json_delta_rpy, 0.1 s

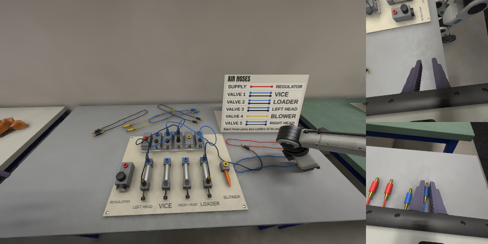R 393 -537 17, -5 -70 -71, -100 7 0, 13. L 273 464 198, -2 -34 -94, -100 0 1, 27. Base. Head -1 44. Camera 152 0 513, 72 -1 -69, -1 -100 0

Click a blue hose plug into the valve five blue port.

{"right": {"position": {"x": -1.4, "y": 0.4, "z": 1.0}, "rotation": {"roll": -0.1, "pitch": 0.3, "yaw": 0.1}, "grip": 0.06}}
